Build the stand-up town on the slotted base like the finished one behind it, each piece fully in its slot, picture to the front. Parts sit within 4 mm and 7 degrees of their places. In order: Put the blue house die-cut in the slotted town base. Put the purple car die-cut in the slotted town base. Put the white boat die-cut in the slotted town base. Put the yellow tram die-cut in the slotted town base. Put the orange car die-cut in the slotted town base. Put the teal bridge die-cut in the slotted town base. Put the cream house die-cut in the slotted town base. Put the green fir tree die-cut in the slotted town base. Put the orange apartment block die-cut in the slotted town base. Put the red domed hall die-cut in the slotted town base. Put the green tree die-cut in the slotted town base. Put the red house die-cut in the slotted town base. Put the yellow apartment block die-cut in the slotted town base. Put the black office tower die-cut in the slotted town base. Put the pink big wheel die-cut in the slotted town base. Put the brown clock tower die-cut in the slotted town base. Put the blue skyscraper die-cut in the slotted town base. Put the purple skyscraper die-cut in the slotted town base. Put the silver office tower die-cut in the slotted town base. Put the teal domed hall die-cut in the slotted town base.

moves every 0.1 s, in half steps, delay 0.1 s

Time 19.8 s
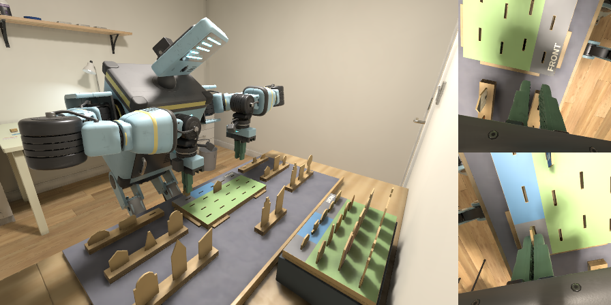C521 R470594409499600500575500434002e418533353 L517583463500600500425500566014e556529529

L556510596e483516627
L555514594
L552518590
L543524576
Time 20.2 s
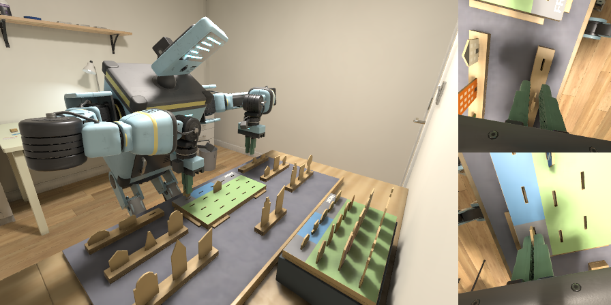C521 R470594409499600500575500434002e418533353 L529586483499600500425500566014e551534557

L535528557
L521528532
L507522514
L501512503
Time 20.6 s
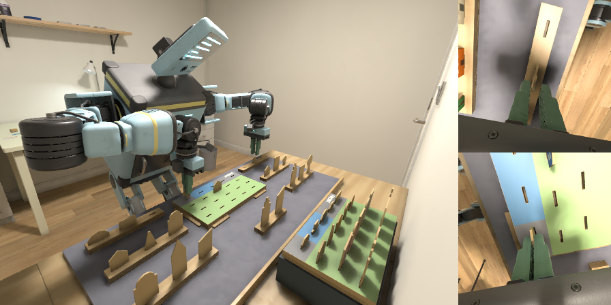C521 R470594409499600500575500434002e418533353 L534591492499600500425500566014e546538568

hold
hold
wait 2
R500504500 L501510498
R500508500 L499520497
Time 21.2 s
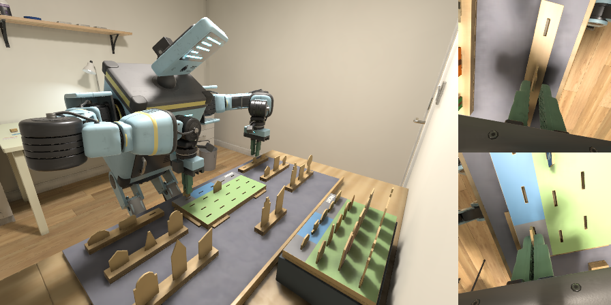C521 R470594409499600500575500434002e418533353 L534592492500600500425500566014e546538567

R500510500 L499526497
R500512500 L500528500
R500514500 L500524500
R500514500 L500518500500500500486
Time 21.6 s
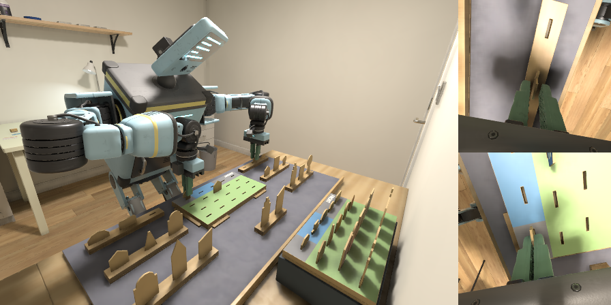C521 R470597409499600500575500434002e418535353 L534598491499600500424500566014e547540567

R500512500
R500512500 L500502500
hold
hold
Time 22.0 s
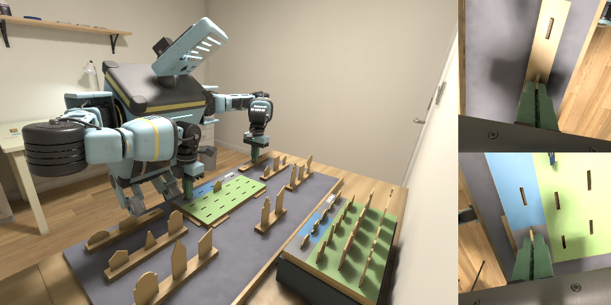C521 R470599409499600499575500434002e418536353 L534599491499600500424500566002e547540567

hold
hold
R500502500500500500512 L500484500
R500500500 L500468500
L496456494
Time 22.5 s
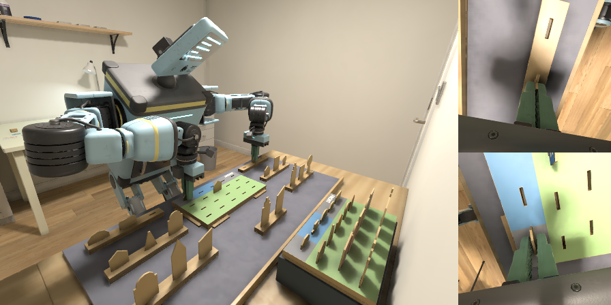C521 R470599409499600499575500434014e418536353 L534596491500600500424500566002e547539567

R500498500 L488452482e514478477
R500488500 L469460459e527472444
R499476497 L450474437e538476412
R498462495 L439488421e541480389
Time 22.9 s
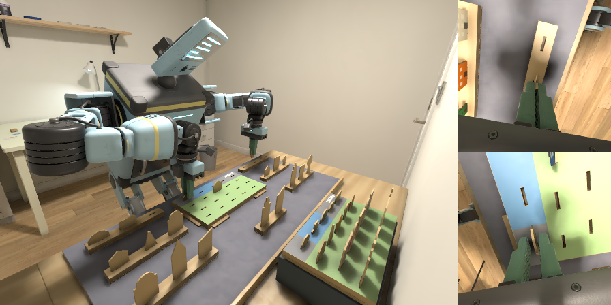C521 R470596409499600499575500434014e418535353 L528588483500600500425500566002e552534556

R492454493 L435498415e535482378
R478456480 L435502415e524484374
R463464463 L433502416e514486372
R449478449 L433500416e502488373
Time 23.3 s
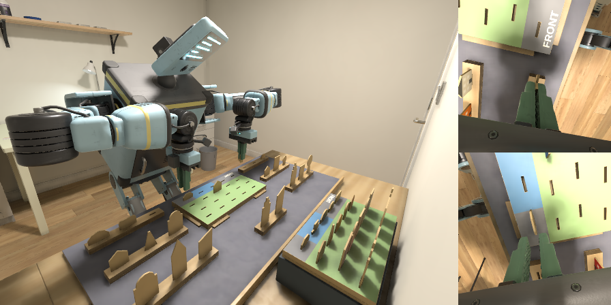C521 R465587405500600500575500434014e410530352 L514587465500600501425499566002e557531528

R440490441 L435500415e488486376
R434498439 L435500415
R436500439 L434502417
R436502439e395508503 L434504417499500502500
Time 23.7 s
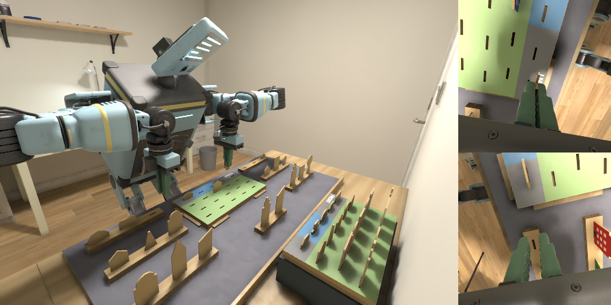C521 R451586392500600500575500434014e388532349 L499588447500600501424499565002e553529501

R438506440e399510509 L436504418
R441510443e404518513 L436506418
R446514448e415518517 L439512421
R456516458 L449516434
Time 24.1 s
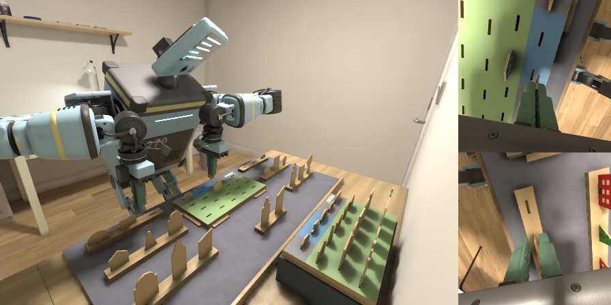C521 R438588380500600500575500434014e367535352 L485589429499600501424499565002e542529480

R469518470 L462520450
R485518485 L479522472
R496516494 L492520488
hold
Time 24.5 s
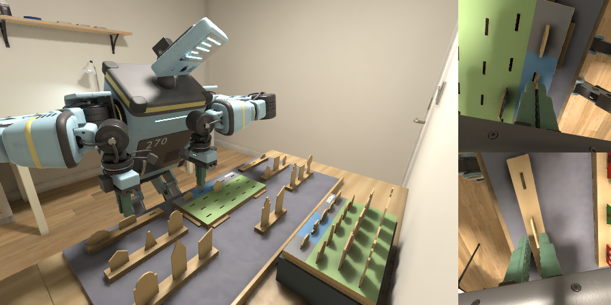C521 R434592375500600500575500434014e360537354 L480594421499600501424499565002e537532472

hold
R500500500
L500500500
R500502500
R500510500 L502504501
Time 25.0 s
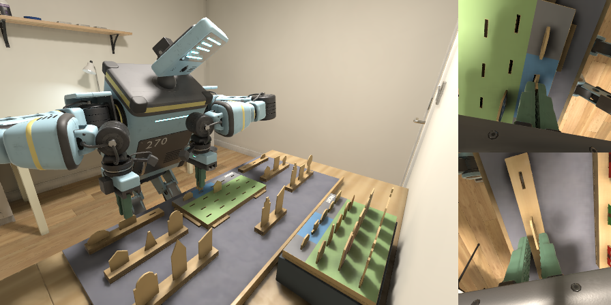C521 R434592375499600500575500434014e361537354 L480594421499600501424499565002e537533472

R502518501 L502508501
R500526500 L500510500e500500500
R500530500 L500510500e500500500
R500524500 L500512500e497502497
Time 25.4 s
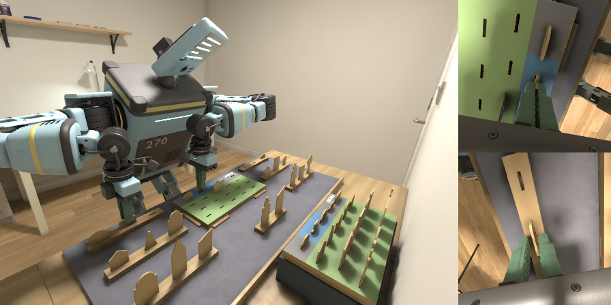C521 R434597375499600500575500434014e361539354 L480596421499600501424499565002e537533472

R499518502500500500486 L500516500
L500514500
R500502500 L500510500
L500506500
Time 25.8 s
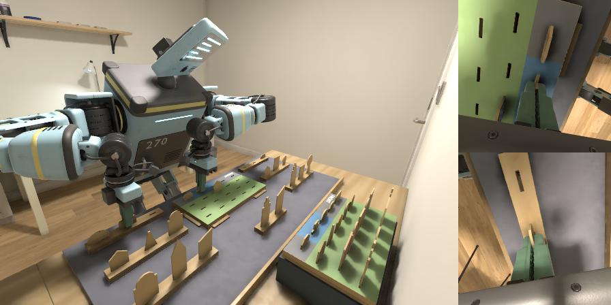C521 R434600375499600500575500434002e361540354 L480599421499600501424499565002e537534472

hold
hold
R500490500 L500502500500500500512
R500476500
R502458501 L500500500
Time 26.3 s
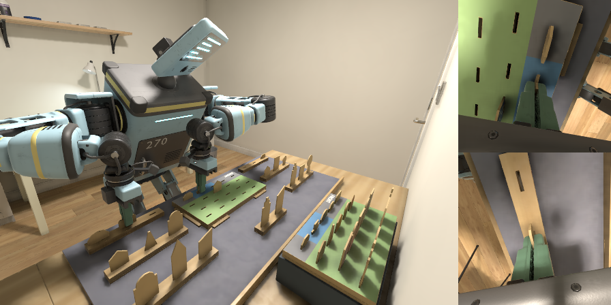C521 R434597375500600500575500434002e361539354 L480599421499600501424499565014e537534472

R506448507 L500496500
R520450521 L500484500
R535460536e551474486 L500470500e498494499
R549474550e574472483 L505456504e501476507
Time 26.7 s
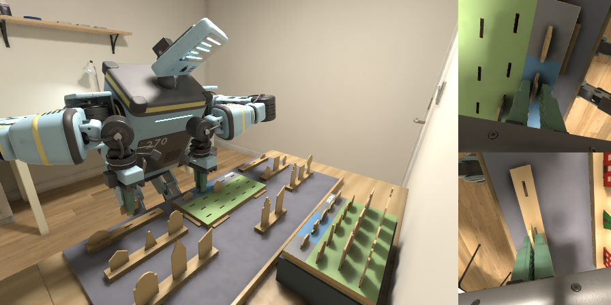C521 R438587380500600500575500434003e367535352 L480595421499600501424499565014e537533472

R556486559e591476483 L512448513e510462519
R560496564 L527452535
R562500566 L546468558
R562502566 L559482574
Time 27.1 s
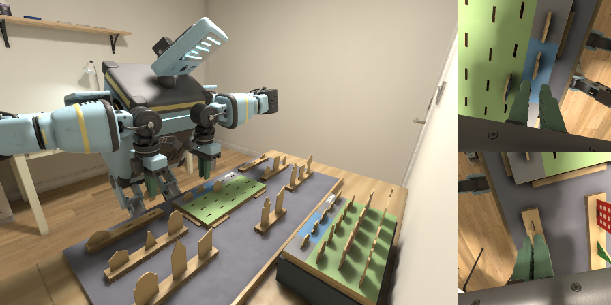C521 R451585393499600499575500434002e389531349 L486586429499600500424499565014e542527480

R562502566e604484510 L563494580
R562502564 L562498581
R560500565 L564500582e539500605
R560500565 L564500580e532500608
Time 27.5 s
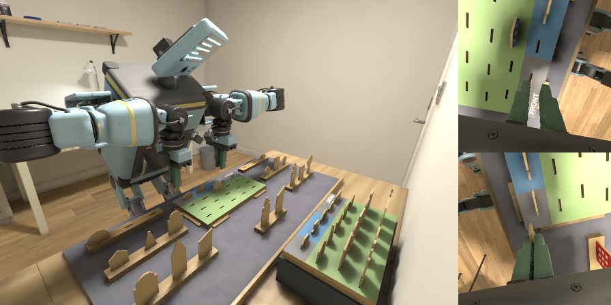C521 R465585407499600499575500434002e412528352 L499585446499600500424499565014e553528502

R560502564 L564502580e524504611
R562504564 L564502582
R562504566 L564502582
R560504565 L564502582
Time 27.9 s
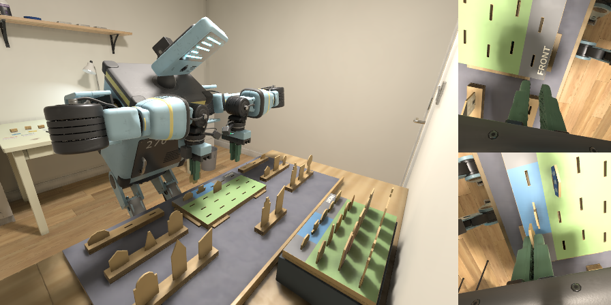C521 R478586421499600499575500434002e432527361 L513585464499600500424499565014e557530528

R560502564 L564502580
R560504564 L564504580
R560508564e566500560 L564506582
R560510565e561500562 L564506582
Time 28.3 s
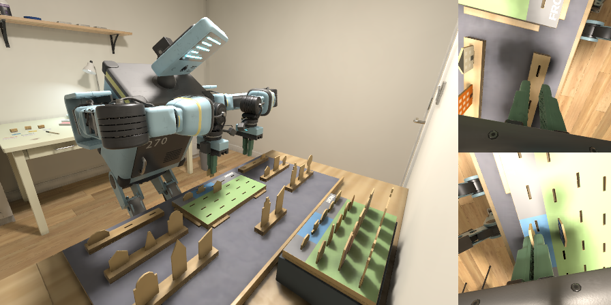C521 R492587435499600499575500434002e448528373 L527586482499600500425499566014e552535554

R560510564 L564508582
R556512559 L563510580
R550514553 L559512574
R541518543 L549516561501500498500
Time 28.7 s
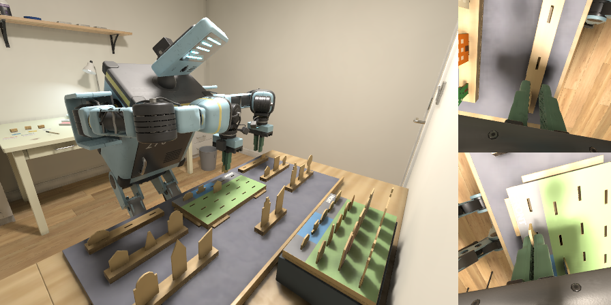C521 R504590448499600499575500434002e459530387 L541588499499600500424499566014e541539575

R530520532 L537520547
R515520517 L521520528
R505516504 L509518510
L504510502
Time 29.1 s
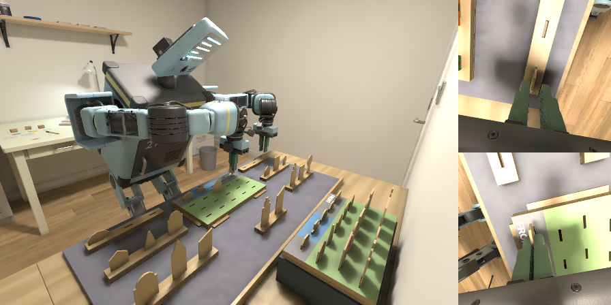C521 R508594452500600499575500434002e463533392 L546592506499600500425499566014e536540582

hold
hold
R500504500 L498508499
R500508500 L499516497
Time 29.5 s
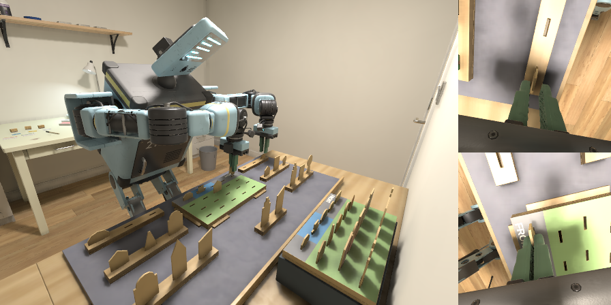C521 R508594452500600499575500434002e463533391 L546593506499600500424499565014e536540582

R500510500 L499522497
R499510502e501496503 L500524500
R499512502e501498503 L500522500
R500514500 L500516500500500500486
